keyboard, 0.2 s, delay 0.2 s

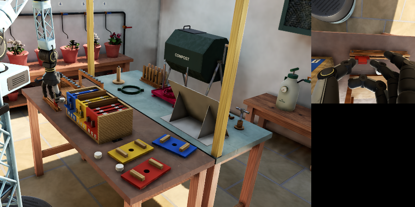R -584 753 1749, 3 99 11, -63 -7 78, 39, tips 0 -32 176, 30 67 178, 0 30 178, -30 -23 134. Base. Camera 832, 3 40 92, 100 -7 0

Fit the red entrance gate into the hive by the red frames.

-
